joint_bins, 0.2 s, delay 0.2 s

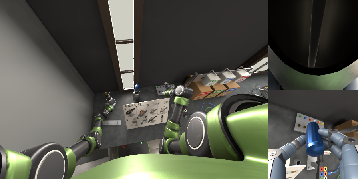R joints 29 -8 133 29 -105 44, 476 -376 328, 67 -34 -66, 9 -84 53, 20, tips 0 -19 144, 12 18 146, -12 18 146. L joints 9 9 38 104 -61 -35, 603 167 50, 96 -16 -22, -16 -99 0, 37, tips 0 29 143, 12 -25 144, -12 -26 145. Torso joints 841. Base. Camera 100 -13 974, 54 -9 -83, -17 -99 0

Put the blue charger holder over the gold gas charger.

106 145 118 126 131 162 11 128 128 128 128 128 128 128 128 128 128 128 128 128 128 128 46 128 128 128 128 128 128 128 128 128 128 128 128 128
